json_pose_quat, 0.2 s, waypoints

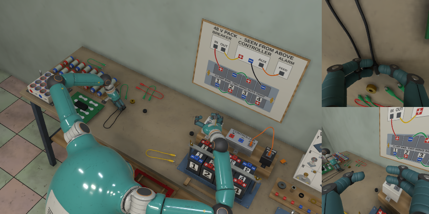R 598 -100 312, 54 81 -24, 83 -55 -1, 42, tips 0 -30 130, 12 29 130, -12 29 131. L 471 451 0, 21 -24 -95, 4 97 -24, 10, tips 0 15 129, 12 -13 131, -12 -12 130. Base. Camera -398 -763 1603, 49 48 -73, 74 -67 5
{"right": {"position": [0.598, -0.100, 0.312], "rotation": [0.293, -0.695, -0.370, -0.542], "gripper": 0.042, "thumb": [0.000, -0.030, 0.130], "index": [0.012, 0.029, 0.130], "middle": [-0.012, 0.029, 0.131]}, "left": {"position": [0.471, 0.451, 0.000], "rotation": [0.108, 0.007, 0.987, -0.121], "gripper": 0.010, "thumb": [0.000, 0.015, 0.129], "index": [0.012, -0.013, 0.131], "middle": [-0.012, -0.012, 0.130]}, "base": [0.000, 0.000, 0.000]}

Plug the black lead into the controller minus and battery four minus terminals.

{"right": {"gripper": 0.043, "middle": [-0.012, 0.029, 0.130]}, "left": {"gripper": 0.003, "thumb": [0.000, 0.012, 0.129], "index": [0.012, -0.008, 0.131], "middle": [-0.012, -0.007, 0.130]}}
